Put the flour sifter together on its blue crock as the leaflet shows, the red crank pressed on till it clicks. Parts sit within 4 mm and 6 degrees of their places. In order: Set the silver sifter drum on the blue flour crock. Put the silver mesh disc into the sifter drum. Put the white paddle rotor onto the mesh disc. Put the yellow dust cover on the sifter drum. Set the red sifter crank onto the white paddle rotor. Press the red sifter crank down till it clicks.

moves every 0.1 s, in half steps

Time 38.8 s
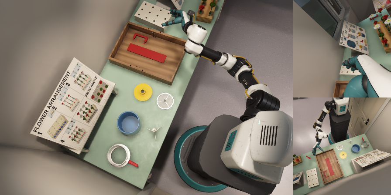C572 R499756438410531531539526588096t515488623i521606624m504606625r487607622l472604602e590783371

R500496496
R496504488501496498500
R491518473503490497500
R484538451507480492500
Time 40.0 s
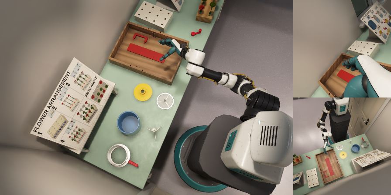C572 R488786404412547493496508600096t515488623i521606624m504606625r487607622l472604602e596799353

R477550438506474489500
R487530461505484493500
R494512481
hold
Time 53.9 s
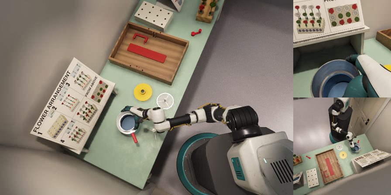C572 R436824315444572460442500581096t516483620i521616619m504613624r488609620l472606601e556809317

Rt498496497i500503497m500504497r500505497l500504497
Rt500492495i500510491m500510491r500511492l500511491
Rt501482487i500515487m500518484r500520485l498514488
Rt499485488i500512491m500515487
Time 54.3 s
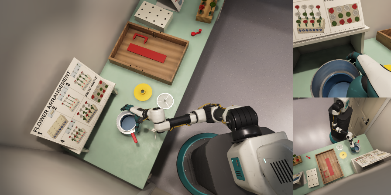C572 R436825315444572460442500581096t516468612i521627608m504626612r487624610l471619591e556809317

Rt499491492i500505496m500509493r500510492l498508491
Rt499498497m500502499r500503497l499505494
R501488498r500501499
R501470498
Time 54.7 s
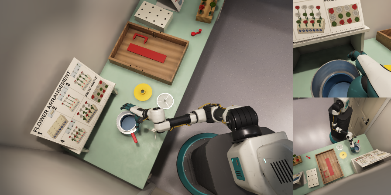C572 R436824315444572460442500581096t515464607i521630607m504631608r487630604l469625583e556809317

R503444499501500498500
R508420501501502496500
R529430513505506491500
R560470533513510483500
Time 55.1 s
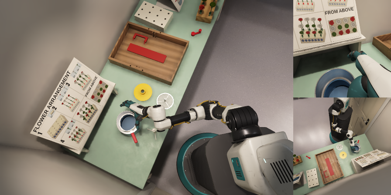C572 R439812316445575463444500583096t515464607i521630607m504631608r487631604l469625583e554807321

R585512547517514477500
R595534553518518475500
R595542553519518473500
R593544552519518473500
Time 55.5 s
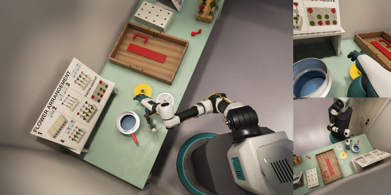C572 R457819327456587478454499589096t515464607i521630607m504631608r487631604l469625583e564804330

R592544552521516474500
R591544554521518474500
R591544554519518473500
R591546554519518473500
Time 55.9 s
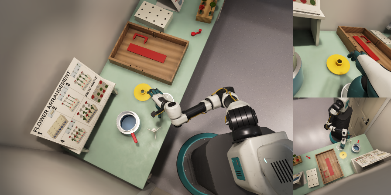C572 R475828339470595494464495593096t515464607i521630607m504631608r487631604l469625583e575800337

R592546552519518473500
R592546552521516474500
R582542548518516475500
R566534540514512480500
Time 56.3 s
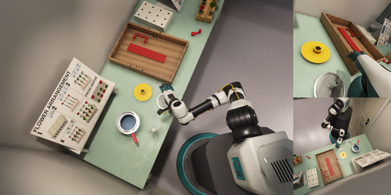C572 R492837349486599508472488595096t515464607i521630607m504631608r487631604l469625583e584795341

R542520524509508486500
R520510510505504493500
hold
hold
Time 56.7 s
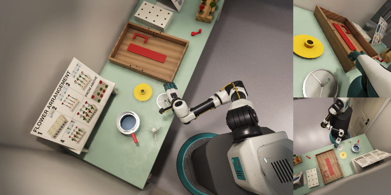C572 R497839352490599511474487596096t515464607i521630607m504631608r487631604l469625583e586794342

hold
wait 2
R497498497
R495498496
hold
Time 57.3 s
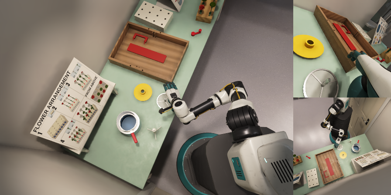C572 R496839352490599511474487596096t515464607i521630607m504631608r487631604l469625583e586795342

hold
R499498497
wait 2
Rt500501501i500498503m501499500r500499501
Rt501508507i501491509m501494505r500480509l501494507
Rt500516513i502483514m502486512r500439506l503467521
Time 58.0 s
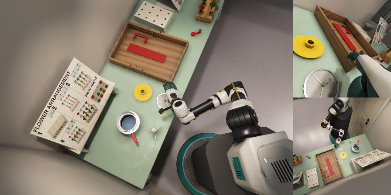C572 R496839351490599511474487596096t515465608i521627610m504629609r487626607l469624584e586795342

Rt500519514i503483513m502484514r502416476l507428511
Rt502516510i502485509m502482512r502433456l509422476
Rt501510505i501490505r503469460l506448457
Rt499505502m500492503l503483467
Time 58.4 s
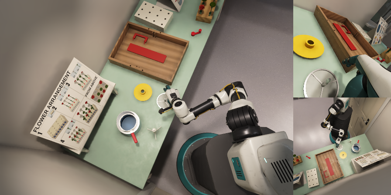C572 R496839351490599511474487596096t517485622i524608623m507609625r489541574l478540575e586795342

hold
R496500499t499505501i500495501m500494500r500500495l501501495
R490512498t500512502i500488501m500488500r500500496
R481528499502500501500t500513502i500487501m500488500
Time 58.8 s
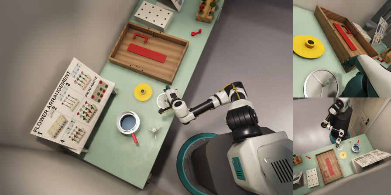C572 R496840352490599511474487596095t515491624i524600625m506601625r490540567l479539561e585795341

R475536497t500512501i500488500m500488500l500500499
R478536496i500489500m500488500
R483530494i500489500m500488500
R488522493t500502498i500489500m500488500
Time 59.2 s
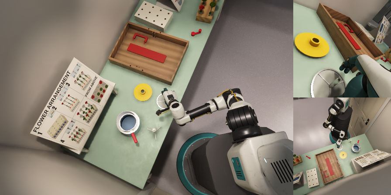C572 R492847351490599512474486596066t515504625i524585626m506585625r490540566l479539560e583801334

R493512495t500507499i500488500m500488500
Rt500510500i500488500m500488500
Rt500511500i500489500m500488500
Rt500511500i500494500m500495500
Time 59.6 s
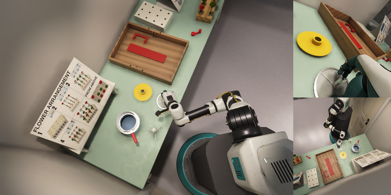C572 R491849351490599512474486596043t515513625i524570626m506571626r490540566l479539560e582802332

Rt500511500i500496500m500496500
Rt500511500
Rt500504499i499496499m500495499
Rt501512497i499492498m500492497r500500497l500500498
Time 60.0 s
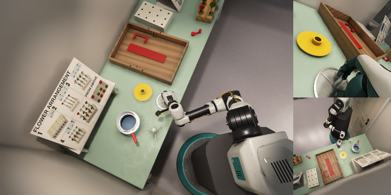C572 R491849351490599512474486596027t515525625i524566625m506566625r490540566l479539560e582802332

Rt500505500i500495500m500495500r500501500l501500500
Rt499502501m500497501r500500501l500500501
Rt499500502i500498501m500498502l500500501
Rt499503500i500495500m500496500
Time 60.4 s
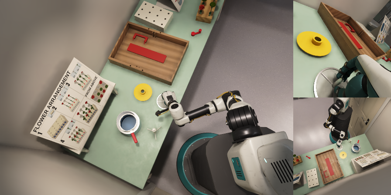C572 R491849351490599512474486596016t515529625i524560626m506560626r490540566l479539560e582802332

Rt500506500i500495500m500495500
Rt500507500i500494500m500494500
Rt500505500i500494500m500495500
Rt500501500i500494500m500494500
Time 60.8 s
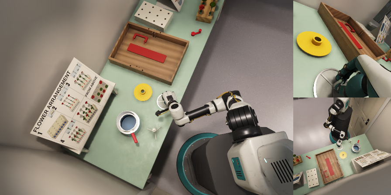C572 R491849351490599512474486596006t515534625i524555626m506555626r490540566l479539560e582802332

Rt501507497i499497498m500497498r500500499l500500499
Rt501513496i498495497m499496497r500500497l501500497
Rt502517494i498495497m499495496
Rr500500497
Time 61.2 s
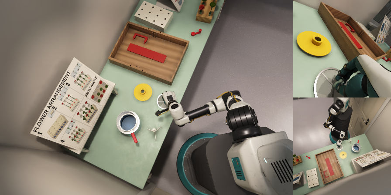C572 R491849351490599512474486596003t515537624i524555626m506554625r490540564l479539557e582802332

Ri498492497m500494497r500500497l501500497
Rt501513496r500500497
Rr500500497
Rr500500497l500500498
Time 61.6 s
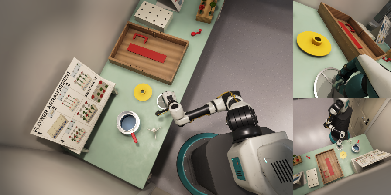C572 R491849351490599512474486596002t515537624i524555626m506554625r491540560l479539554e582802332

R499484497
R499464497
R494436498500498500500r500501498l500501498
R489412496500496500500
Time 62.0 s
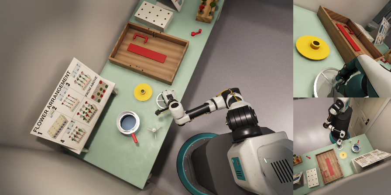C572 R490841351489599511474486596002t515537624i524555626m506554625r491540558l479540552e582800335

R475398493500492500500
R464396488500488500500i498491496r499501499l500501499
R444404485501482498500
R427412479501474498500
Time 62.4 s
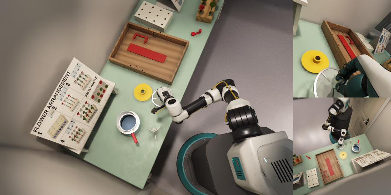C572 R483823349489599510465486593002t515537624i524554625m506554625r490541557l478541551e574794345

R409426474500468500500r500502499l500501500
R401438469500464500500
R397446461500462500500
R398446453502460501500
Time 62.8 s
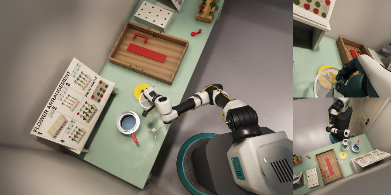C572 R464812343487599507444487582002t515537624i524554625m506554625r490543556l478542551e559797341

R402448442501460503500
R410448434501460503500
R418448424500460500500
R425448416500460500500
